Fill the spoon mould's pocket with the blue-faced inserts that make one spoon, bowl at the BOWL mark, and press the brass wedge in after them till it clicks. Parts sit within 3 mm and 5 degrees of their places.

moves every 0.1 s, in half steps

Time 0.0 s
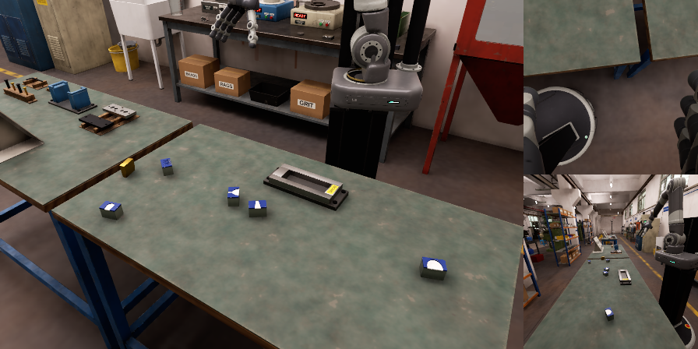C534 R477589613469589465427502568152t500408676i530590678m500590678r470590678e572492582

hold
Ri500503499r500503499
Ri500513494r500513494
Ri500520490r500520490
Ri500528483r500528483
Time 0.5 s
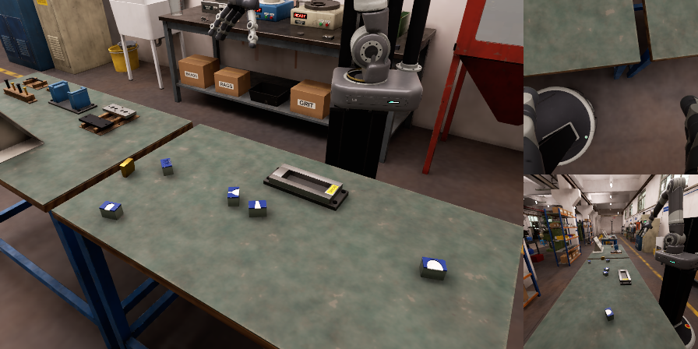C534 R477589613469589465427502568152t500408676i530606671m500590678r470606671e572492582

Ri500521485r500521485
Ri500511491r500511491
Ri500505496r500505496
hold
Rt500501500i500507494m500499500r500507494
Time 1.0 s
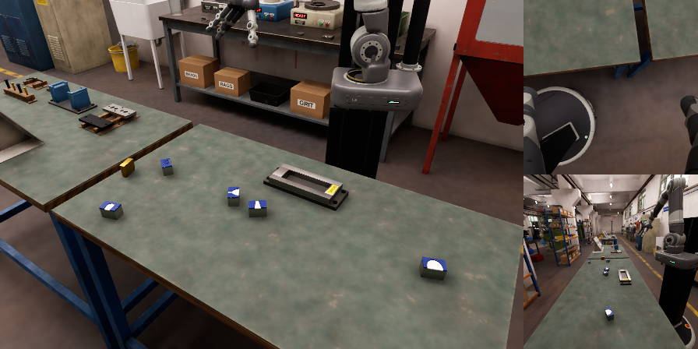C534 R477589613469589465427502568152t500407676i530620661m500590678r470620661e572492582

R500500494t500509500m500491500
R497502482t500512500m500488500
R494506458t500511499m500489499
R493508430t500509499m500490499
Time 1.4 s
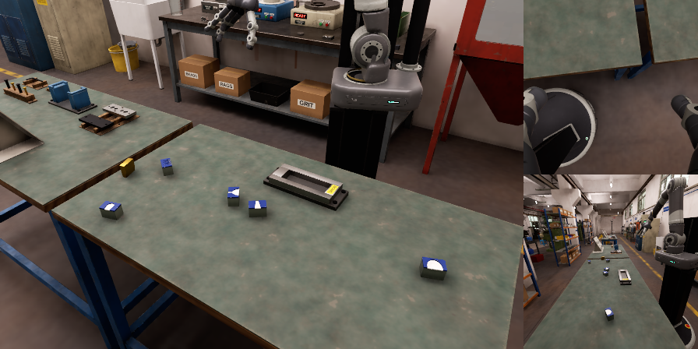C534 R476590610469589465427502568139t500417677i530624657m500580679r470624657e573492581

R494512404502498500500t500507500m500489500
R499516382t500507500m500488500
R505516372502496500500t500507500m500488500
R511518369502492500500t500507500m500488500
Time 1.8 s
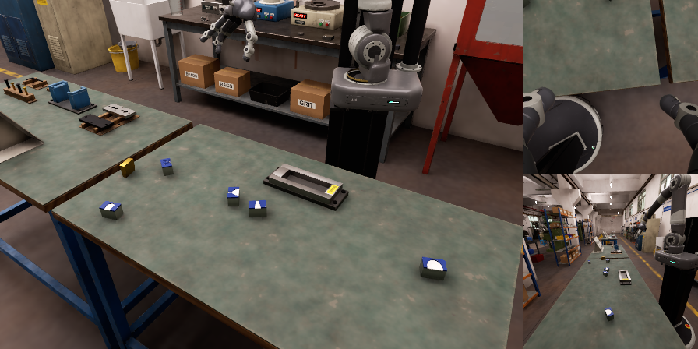C534 R476593583470589466426501567114t500427676i530625657m500564678r470625657e581491578

R517520369502490502500t500508500m500488500
R525522371500488502500t500508499m500488500
R533522375500486502500t500509499m500495500
R539522376500484502500t500509500m500495500
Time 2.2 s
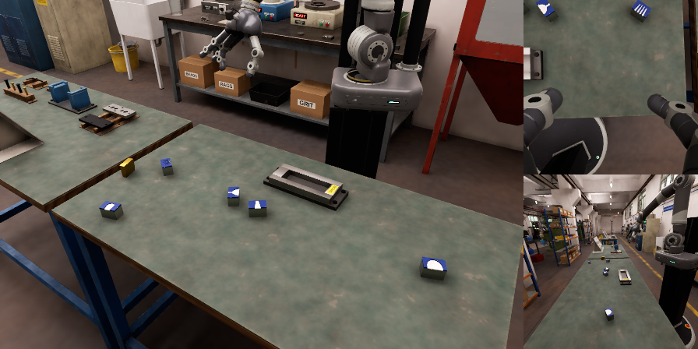C534 R481598554473589464420499560092t500436676i530625657m500551678r470625657e587490577

R545524378498484502500t500509500
R551526380496486502500t500510500
R555524384496486504500t500499500m500498500
R559524385496486504500t500504500i500498502m500488499r500498502
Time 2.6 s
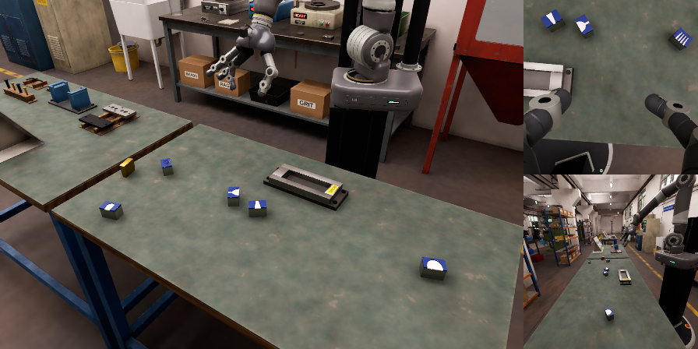C534 R492604527475588461414498550081t500444676i530625657m500549678r470625657e590490576

R563526387496486502500t500504500i500500499m500499500r500500499
R567526389494486502500m500503500
R571526391494486502500t500502500i500501499m500503500r500501499
R578526395494488502500t500502500m500503500
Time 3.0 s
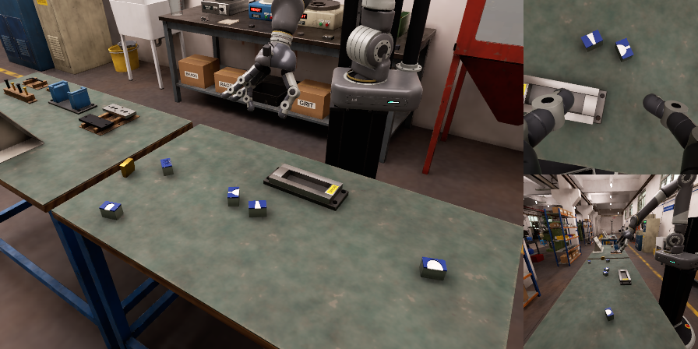C534 R507610502478587456409497541076t500447676i530621661m500547678r470621661e590490574

R580528397492490502500t500502500i500503497r500503497
R582528398492490502500i500504496r500504496
R582528402492488502500i500504496r500504496
R586526402492490500500
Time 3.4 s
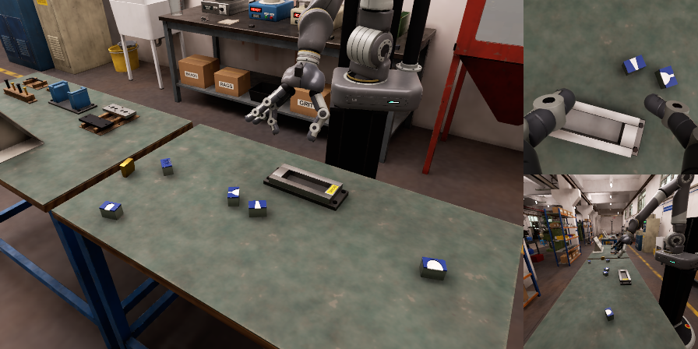C534 R526616480480584450406497534076t500449676i530621661m500548678r470621661e586491569

R588526404492490500500
R590526406492490500500
R592526406492492500500
R594524406492492500500
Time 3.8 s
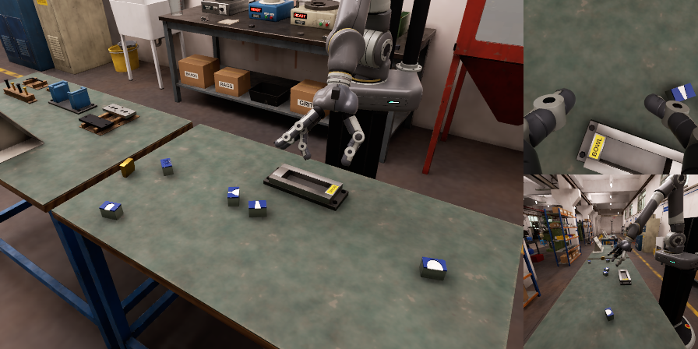C534 R546623459483582445404498528076t500449676i530621660m500548678r470621660e580492558

R596524408492492500500
R596524410492494500500
R598528412494494500500
R600530412494494500500
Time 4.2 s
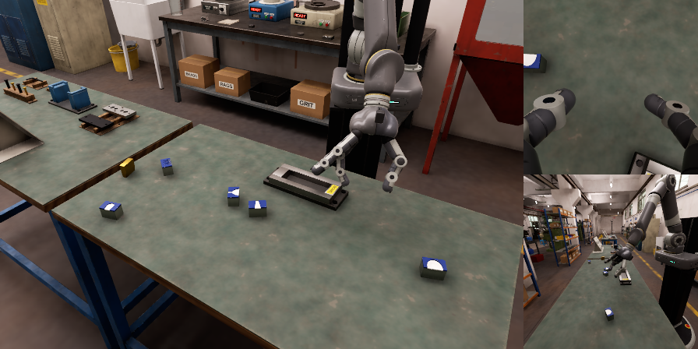C534 R568629440485579441403499523076t500449676i530621660m500548678r470621660e573498542

R599532416
R599534418496498498500
R597536422
R593540426
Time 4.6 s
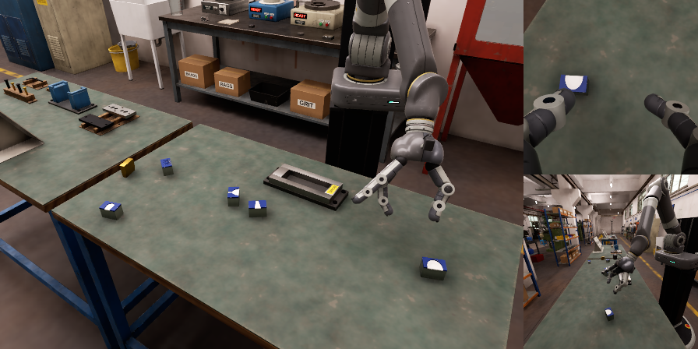C534 R590637422487578439402500521076t500449676i530621660m500548678r470621660e575507522

R577540439498500500500
R560536453
R537528470
R517522485
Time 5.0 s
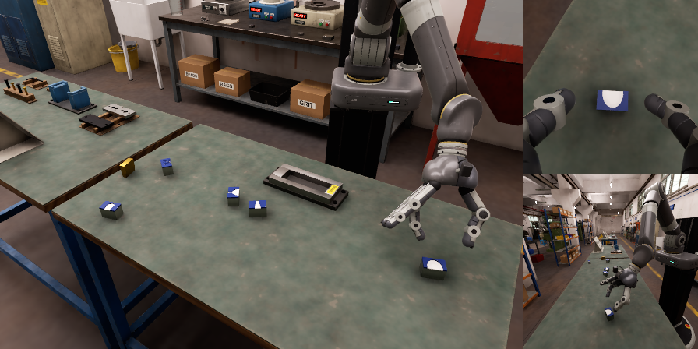C534 R604645411486578439402500521076t500449676i530621660m500548678r470621660e580517509

R504512494
R500504498
hold
hold
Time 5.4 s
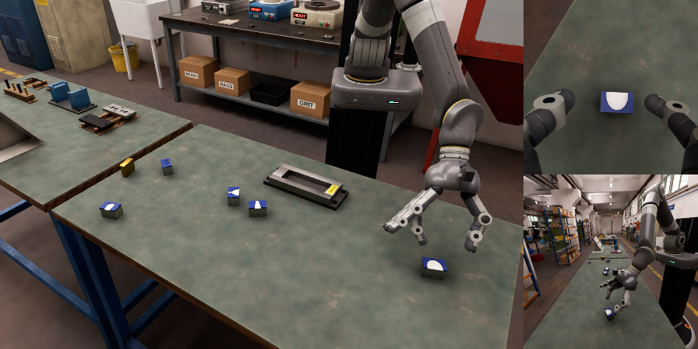C534 R605647411487578438402500521076t500449676i530621660m500548678r470621660e580518508

R494514496t500505500i500504496m500495500r500504496
R490530494
R488542495t500505500m500495500
R488546497t500505500i500504496m500495500r500504496
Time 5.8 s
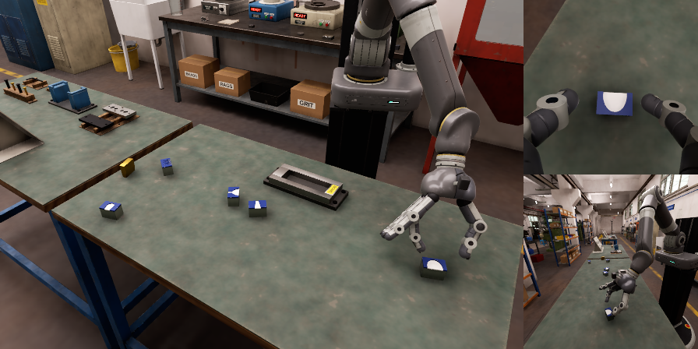C534 R603652410487578438402500521068t500453676i530620661m500544678r470620661e579522504

R492544496t500505500m500495500
R496538498t500505500m500495500
R498528500t500505500m500495500e487524483
R500518500t500505500m500495500
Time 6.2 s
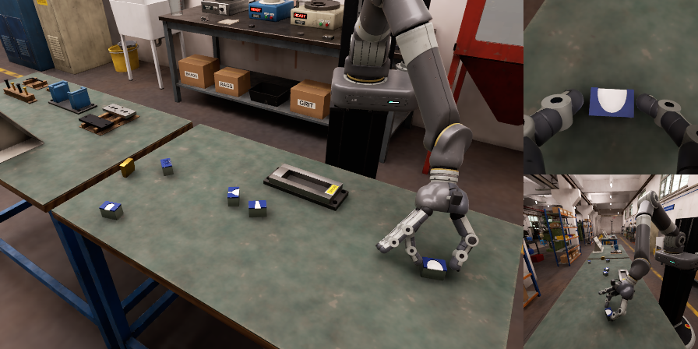C534 R602661409487578438402500521057t500458676i530620661m500538678r470620661e576528499

R498508500t500505500m500495500
Rt500505500m500495500
Rt500505500m500499500
R502500500t500505500m500501500
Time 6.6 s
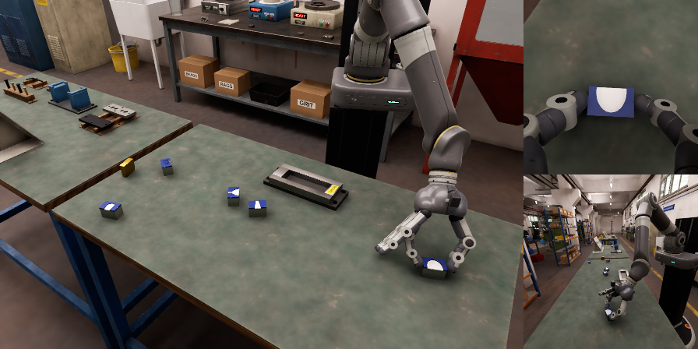C534 R602662409487578438402500521048t500463676i530620661m500535678r470620661e576529499

Rt500501500m500499500
Rt500508498i500503497m500484497r500503497
Rt500517495i500499500m500470491r500499500
Rt500524492i500496503m500461485r500496503
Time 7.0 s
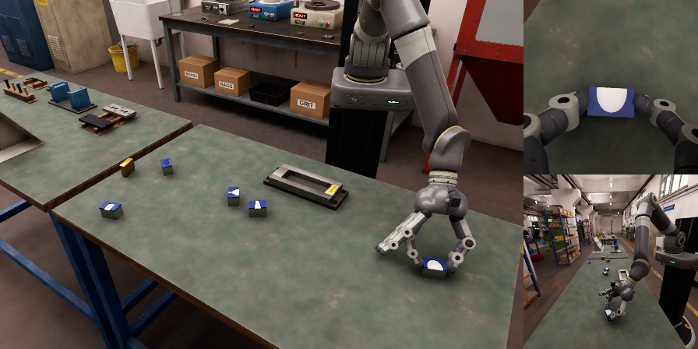C534 R602662409487578438402500521044t500465676i530618663m500533678r470618663e576529499

R500492500i500495504m500463486r500495504
R500480502t500525492i500496503m500462485r500496503
R494456506i500497502r500497502
R489430516500502500500
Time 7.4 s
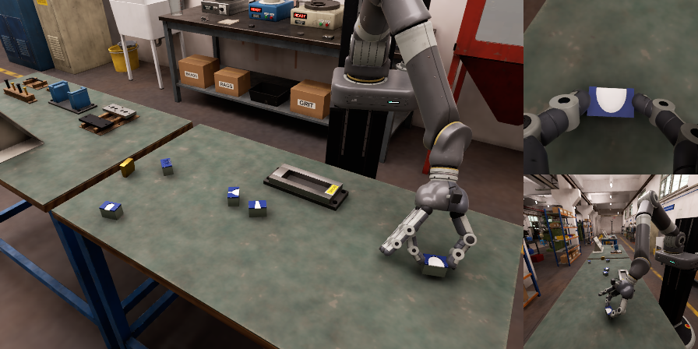C534 R602660409487578438402500521043t500466676i530610669m500533678r470610669e577526501

R476416537500514500500
R457420562500534500500i500501499r500501499
R443440580500552500500e525446561
R438464589500564500500
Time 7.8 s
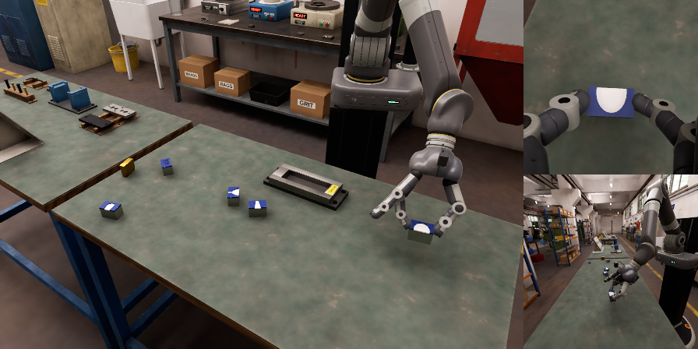C534 R593642422473577443410501543043t500466676i530604673m500533678r470604673e581511515

R436484591502568502500
R436492589502570502500
R436496589502572502500
R436498589502574502500
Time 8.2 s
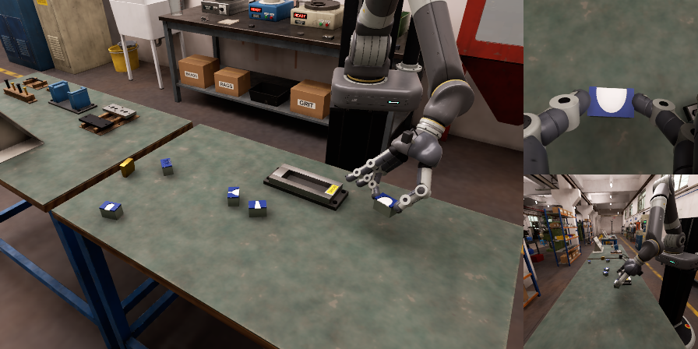C534 R578640442449578464444501583043t500466676i530603673m500533678r470603673e586507520

R435498585502574502500
R435498583502574502500
R433500583502572502500
R433504583502572502500e482508489
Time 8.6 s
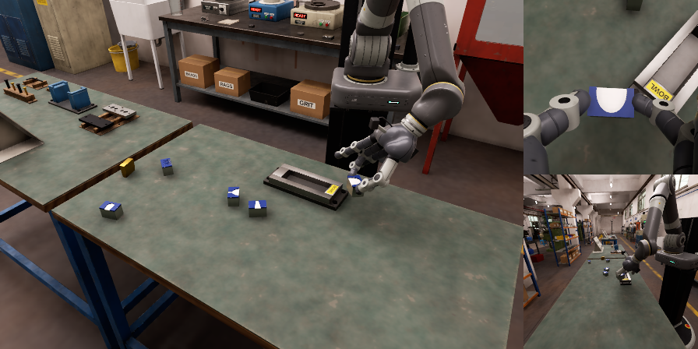C534 R565640459438578492489501599043t500466676i530603673m500533678r470603673e587507520

R435508581502572502500
R435514577502568502500
R445522566502558500500
R458532552502544500500
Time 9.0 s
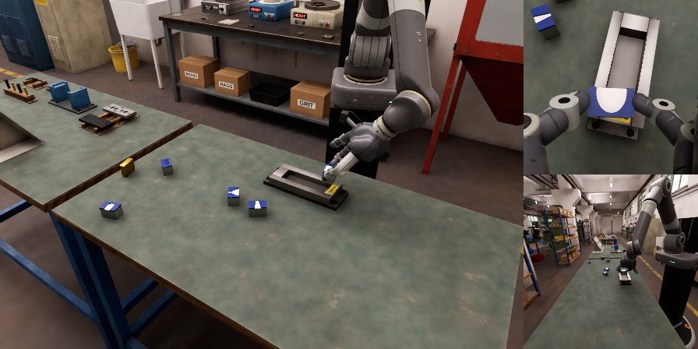C534 R550643479444578527544500590043t500466676i530603673m500533678r470603673e581510517

R473534533502526502500
R487530517
R496518506500502500500
hold
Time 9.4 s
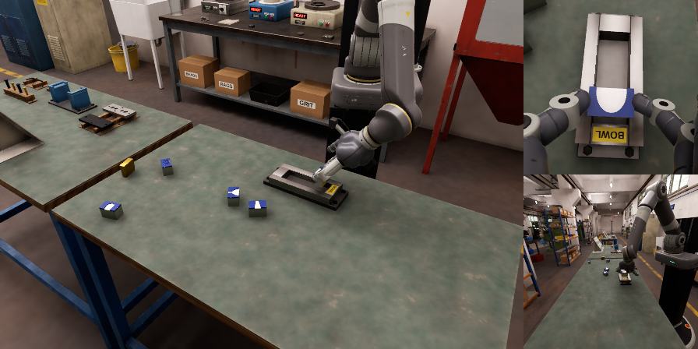C534 R546650483447577534554500584043t500466676i530603673m500533678r470603673e579514513

hold
hold
R504502500
R506508498
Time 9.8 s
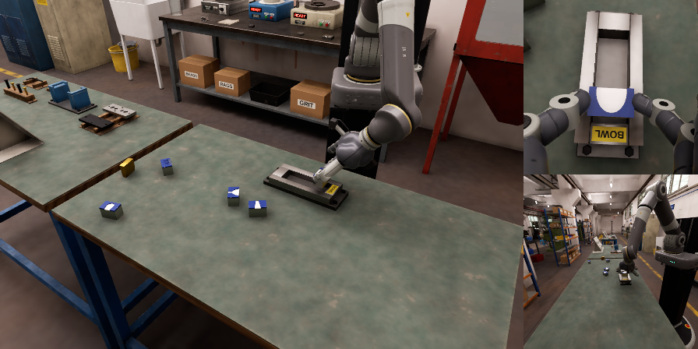C534 R546651483447578534554500584043t500466676i530603673m500533678r470603673e579514513

R506510498
R506510498
R504508500
R502510500
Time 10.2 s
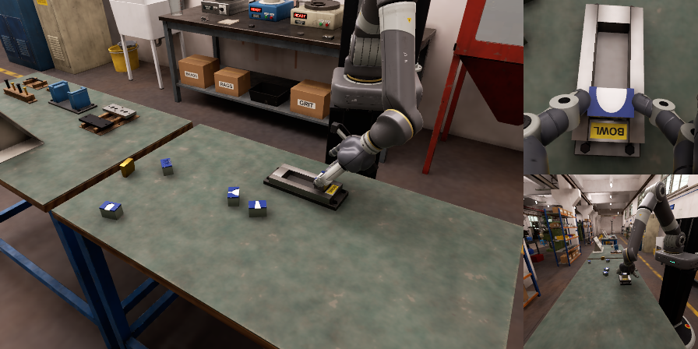C534 R547653483447577534554500584043t500466676i530603673m500533678r470603673e579516511

R502512498
R502512498
R502512498
R504510500
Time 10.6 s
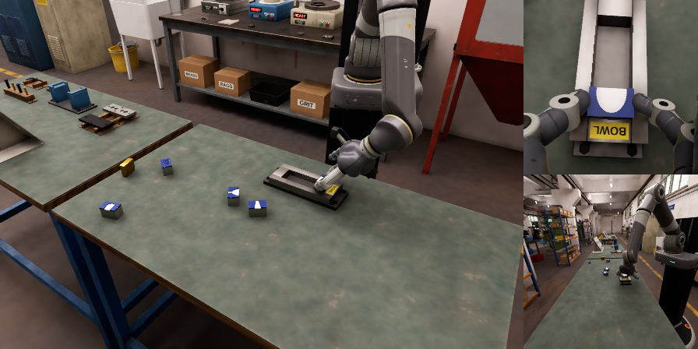C534 R548657483447577534554500584043t500466676i530603673m500533678r470603673e579518508

R504506500
R502502500
hold
hold
Rt500512497i500502499m500480495r500502499
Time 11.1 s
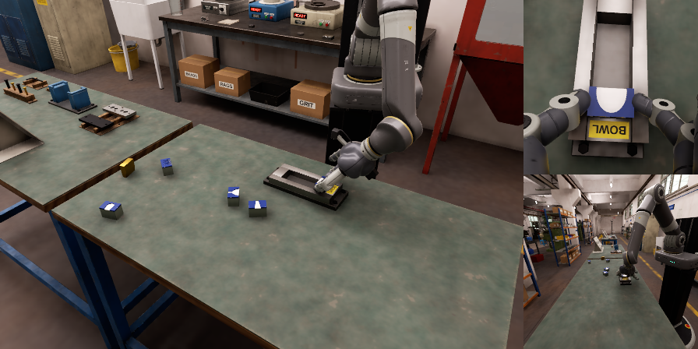C534 R548658483447577534554500584043t500466676i530603673m500533678r470603673e579518508

Rt500501500i500501500m500499500r500501500
Rt500498500m500501500
R502496500t500497500m500502500
R500486502t500497500i500499501m500503500r500499501
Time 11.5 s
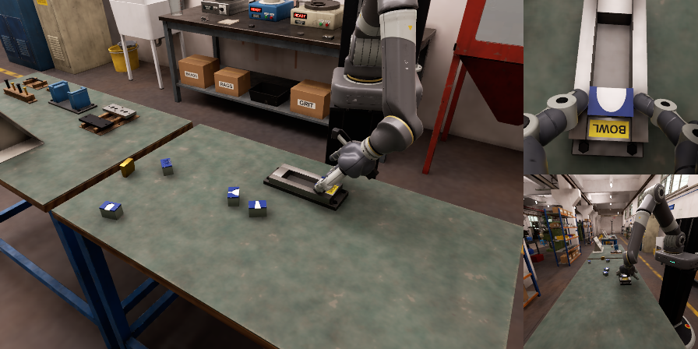C534 R548657483447577534554500584049t500463676i530604673m500535679r470604673e579518508

R496472500t500493500i500506496m500507500r500506496
R484450499t500486500i500513491m500513500r500513491
R466434497t500488500i500511492r500511492
R428438497500492498500i500511492r500511492
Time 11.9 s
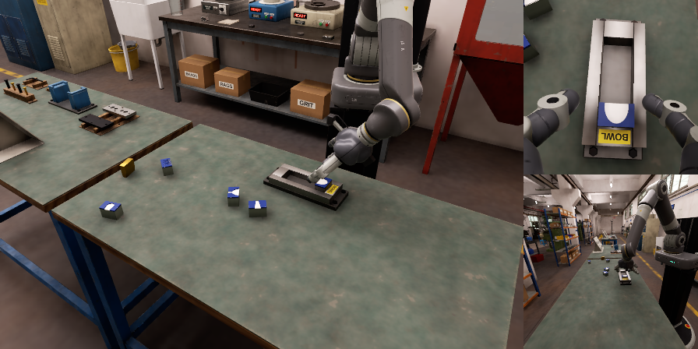C534 R542645482447578533553500585072t500452676i530614666m500547679r470614666e578512515

R396452494498482498500i500510492r500510492e460472550
R376472493498472496500i500509493r500509493
R370488493498464496500
R368496494496460496500
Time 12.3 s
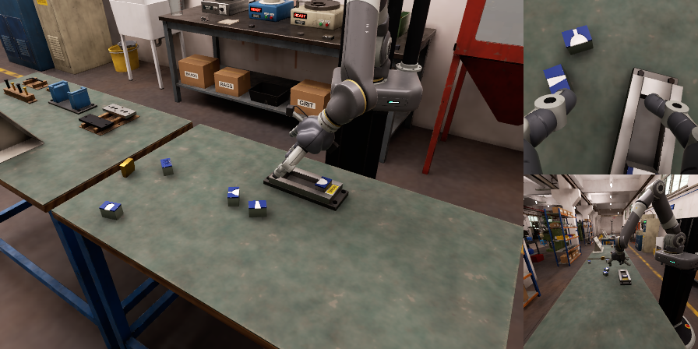C534 R514640480443580520533500595075t500450676i530622659m500548679r470622659e569507525

R370500491496458494500i500503497r500503497
R374506491498458494500
R384512493498460496500
R410524494498470496500
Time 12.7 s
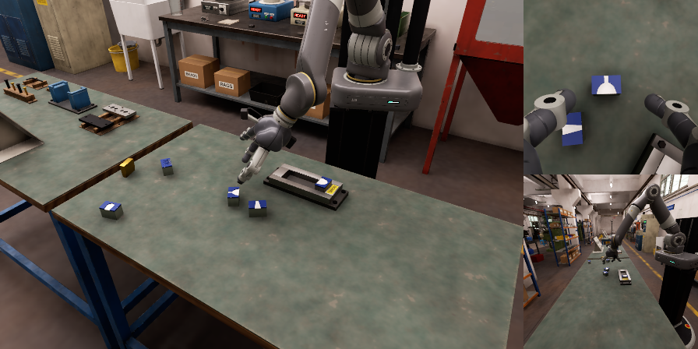C534 R488642478444583503504499600075t500450676i530622659m500548679r470622659e557508531

R438532495498482498500
R468534495e470520491
R490526496e482514491
R500514500e496506492
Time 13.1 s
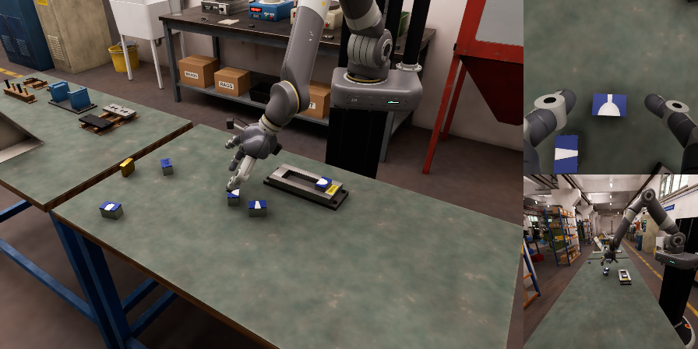C534 R481648477444583500498500600075t500450676i530622659m500548679r470622659e550512529

hold
hold
hold
R500512500t500504500i500503498m500496500r500503498
R502526500t500505500m500495500
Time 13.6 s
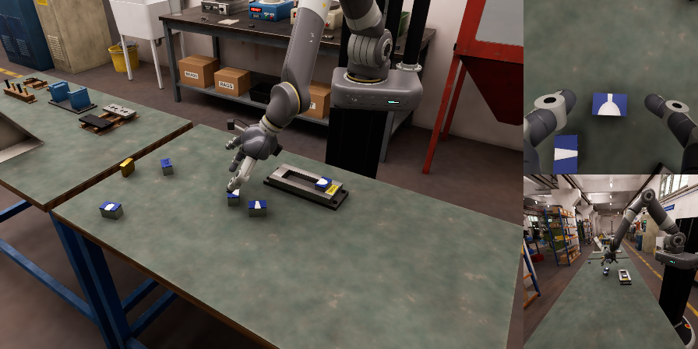C534 R481649477444583499498500600074t500450676i530623659m500548679r470623659e550513528

R502538500t500505500
R500540500t500505500m500495500
R500538500t500505500m500494500
R500534500t500505500
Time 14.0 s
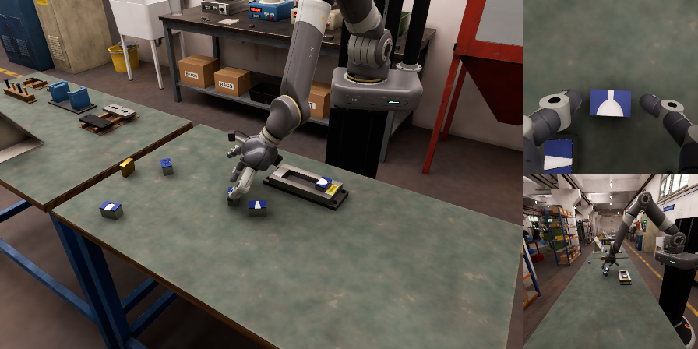C534 R482658477444583499498500600062t500456676i530624657m500542679r470624657e548517523

R500526500t500505500m500494500
R502518500t500505500m500494500
Rt500505500m500494500
Rt500505500m500494500
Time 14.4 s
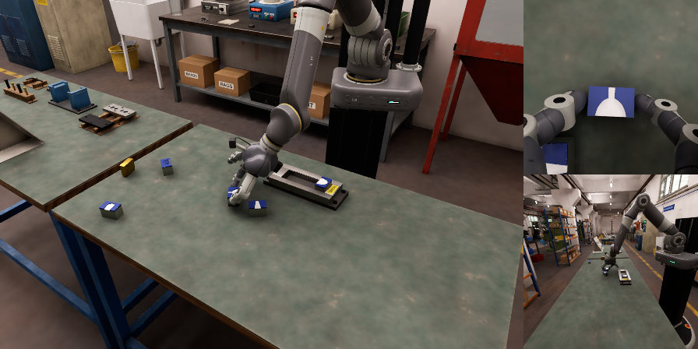C534 R482662477444583499498500600051t500461676i530624657m500535679r470625657e547520521

Rt500505500m500499500
R500500500t500506500m500499499
R500498500t500505499i500499501m500489497r500499501
R500488502t500513496i500494505m500475492r500494505
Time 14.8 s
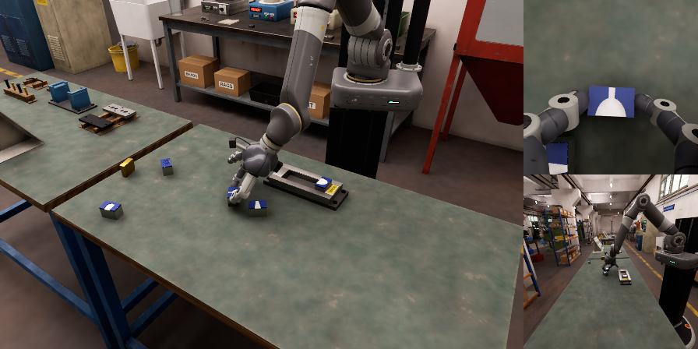C534 R482662477444583499498500600046t500465676i530624657m500535678r470624657e547520521

R502472502t500522493i500493506m500462486r500493506
R506444502t500524492i500492506m500462485r500492506
R518422503500502500500t500525491i500492506m500462485r500492506
R548414508500510500500i500492506r500492506
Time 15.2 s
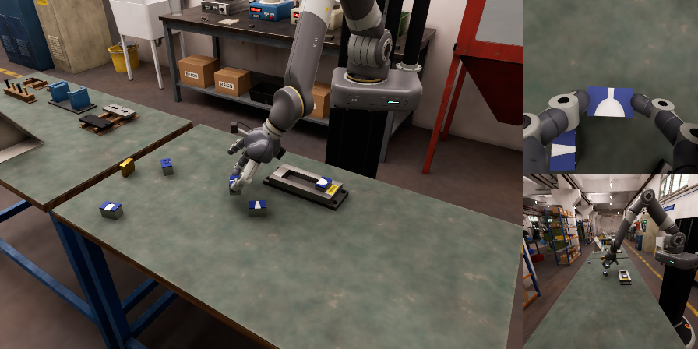C534 R485649478444583500500500600043t500465676i530614665m500532678r470614665e551513527

R581422515500518500500i500492505r500492505
R607448516500528500500i500492505r500492505
R621476521502536500500i500492505r500492505
R627494521502540500500i500492505r500492505e542492488
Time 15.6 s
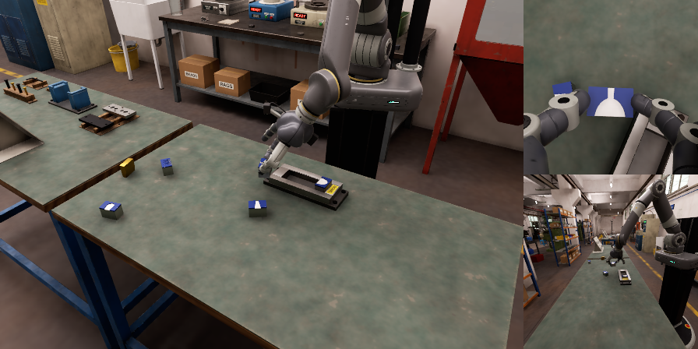C534 R509640483445583512522501598043t500466676i530605671m500532678r470605671e565504532

R627500523502542500500t500524492i500492504r500492504e535498483
R621506521502542498500i500493504r500492504e535506475
R611518519502538498500i500494503r500494503e529512469
R583532515502530500500
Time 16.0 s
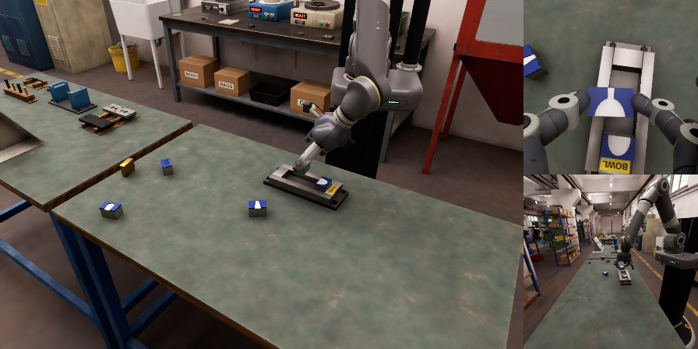C534 R532642487451583526547501588043t500466676i530597675m500532678r470597675e572505528

R550542510502518500500
R524538505502508498500
R510526502500504498500
R504510500
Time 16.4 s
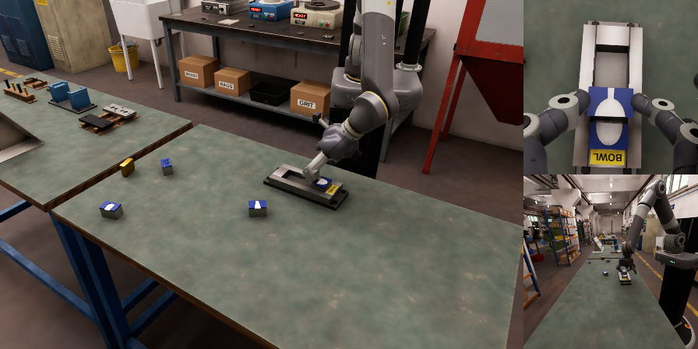C534 R539650489453583531555500584043t500466676i530595676m500532678r470595676e573509520

R502502500500500500500
R500498500
hold
hold
hold
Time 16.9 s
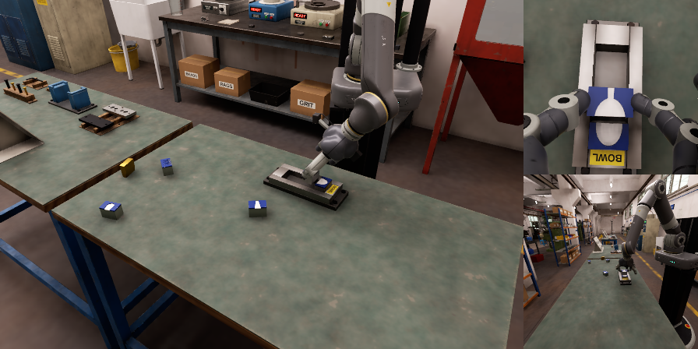C534 R539650489453583531555500584043t500466676i530595676m500532678r470595676e573509520

R506502498
R508506496
R508506496
R504506496
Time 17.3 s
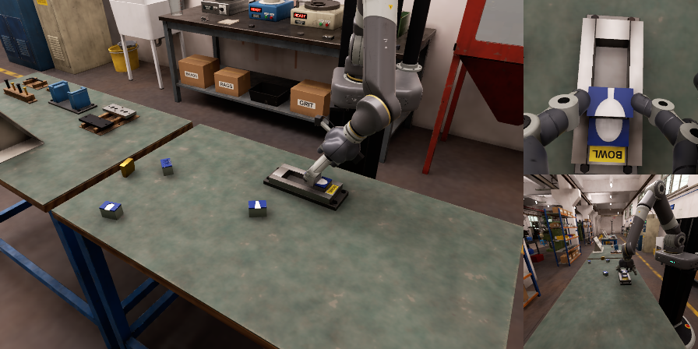C534 R540652488453583531555500584043t500466676i530595676m500532678r470595676e573510519

R502508498
R502510498
R504510500
R504510500
